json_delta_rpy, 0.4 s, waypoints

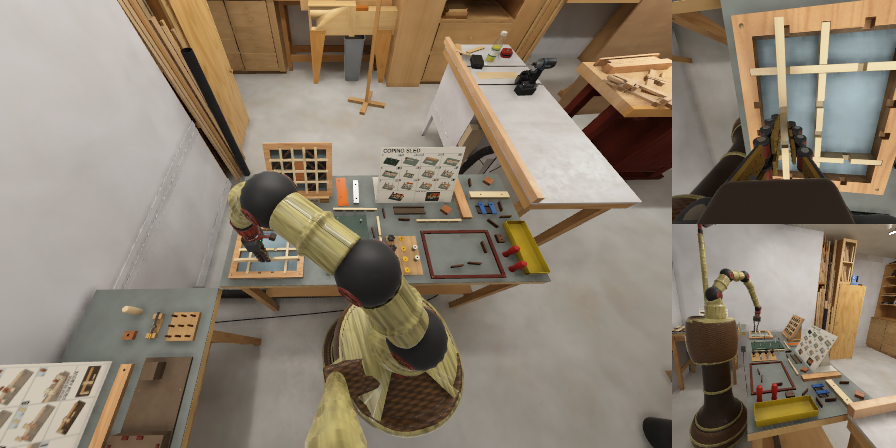R 478 413 925, -13 -1 -99, 97 -19 -12, 11. Base. Camera 44 185 1884, 48 -11 -87, -22 -98 1

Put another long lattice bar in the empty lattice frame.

{"arm": {"position": {"x": -0.2, "y": 0.3, "z": -1.7}, "rotation": {"roll": 0.2, "pitch": -0.1, "yaw": 0.0}, "grip": 0.00}}
